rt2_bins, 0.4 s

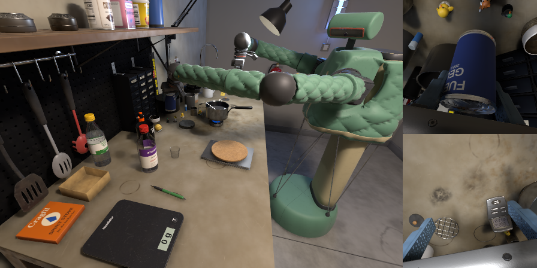R 633 111 218, 0 0 -100, 0 100 0, 110. L 1000 308 128, 40 -41 -82, 71 70 0, 61. Camera 563 1293 506, 20 -84 -50, -97 -25 2

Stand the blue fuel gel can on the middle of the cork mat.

0 128 128 128 128 128 128 0 107 142 129 128 128 128 128
